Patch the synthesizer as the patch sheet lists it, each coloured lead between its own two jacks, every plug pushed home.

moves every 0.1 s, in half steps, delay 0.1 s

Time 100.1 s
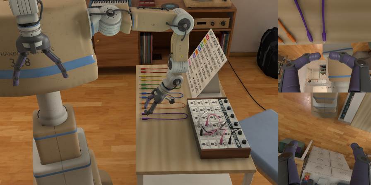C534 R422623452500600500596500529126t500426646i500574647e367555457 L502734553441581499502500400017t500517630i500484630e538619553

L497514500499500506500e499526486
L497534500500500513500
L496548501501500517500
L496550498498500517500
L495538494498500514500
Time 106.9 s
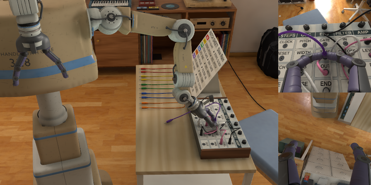C534 R422623452500600500596500529126t500426646i500574647e367555458 L583731526572570505505502400005t500511630i500490631e538626546

L497510502
L498510501
L498508501
L498510501
L500512503e500508484
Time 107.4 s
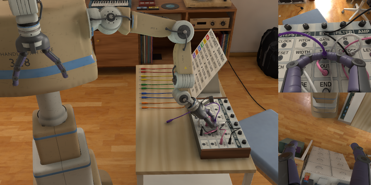C534 R422623452500600500596500529126t500426646i500574647e368555458 L583732526572569505505502400005t500511630i500489631e538627545

L500514503e499512486
L501512502
L500512503
L500516503
L500518503
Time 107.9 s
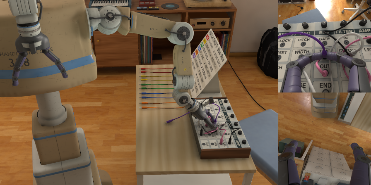C534 R422623452500600500596500529126t500426646i500574647e368555458 L583733526572569505505502400005t500511630i500489630e537628544

L500520503
hold
hold
hold
hold
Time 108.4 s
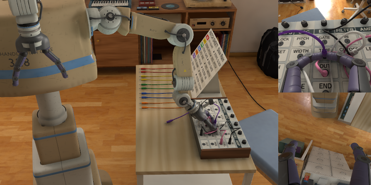C534 R422623452500600500596500529126t500426646i500574647e368555458 L583734526572569505505501400005t500511630i500489630e537629543

L500502503t500482487i500527479
L500498503t500490493i500517489
L501498502t500501498i500501497
L501496502t500506500i500494500
Lt500506501i500493501
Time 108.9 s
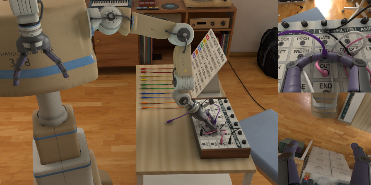C534 R423623452500600500596500529126t500426646i500574647e368555458 L583734526571570505505502400007t500513628i500489629e537629544

L498490501t500506502i500492502
L500472503t500505502i500493502
L500456503t500495501i500502501
L500458503
L498470501i500505500
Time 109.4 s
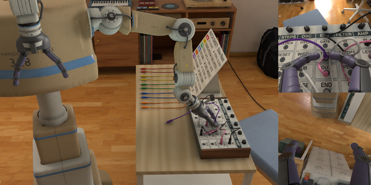C534 R422623452500600500596500529126t500426646i500574647e367555458 L584728526572570505505502400013t500514630i500485631e538623547

Lt500496499i500506499
Lt500497500i500506500
Li500505500
L498498501t500497500i500505500
L498500501t500496500i500506500
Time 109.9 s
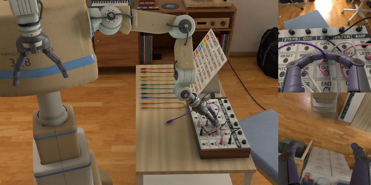C534 R422623452500600500596500529126t500426646i500574647e367555458 L584726526572570505505502400002t500510630i500491631e538622547

L498502501
L497504502t500500499i500502499
L497508502t500492494i500513491
L497512502t500485489i500523482
L497512502t500480485i500529475
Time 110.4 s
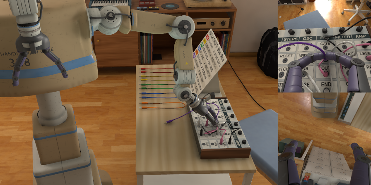C534 R422623452500600500596500529126t500426646i500574647e368555458 L584727526572569505505501400000t500508629i500493630e538623547

L496514501
L494514502t500482488i500528478
L494514502
L494516502i500528479
L494518502
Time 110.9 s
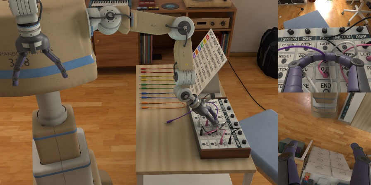C534 R422623452500600500596500529126t500426646i500574647e368555458 L585728526572569505505501400000t500507627i500493628e538624546

L493518503
hold
hold
L494520502
hold
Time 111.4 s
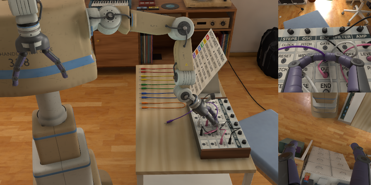C534 R422623452500600500596500529126t500426646i500574647e368555458 L585728526572569505505501400000t500507627i500493628e538624546

L493522503
hold
L493522503
hold
hold
L493524503
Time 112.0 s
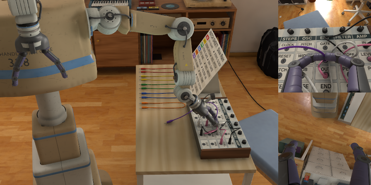C534 R422623452500600500596500529126t500426646i500574647e368555458 L585728526572569505506501400000t500507627i500493628e538624546

hold
L491526502
hold
hold
L493526503
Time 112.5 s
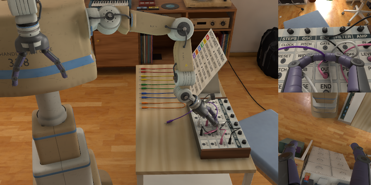C534 R422623452500600500596500529126t500426646i500574647e368555458 L585728526572569505506501400000t500507626i500493627e538625546

hold
L491528502
hold
hold
hold
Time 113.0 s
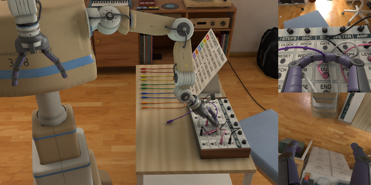C534 R422623452500600500596500529126t500426646i500574647e368555458 L585729526572569505506501400000t500507626i500493627e538625546

L491528502
Lt500483491i500528482
hold
L490528503
hold
hold
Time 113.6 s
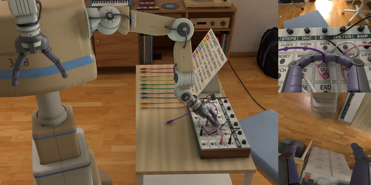C534 R422623452500600500596500529126t500426646i500574647e368555458 L585729526572569505506501400000t500506625i500494627e538625546

L490512503i500527482
L490500503t500490496i500519489
L490500503t500501502i500503498
Lt500510504i500491502
Lt500511504i500489502
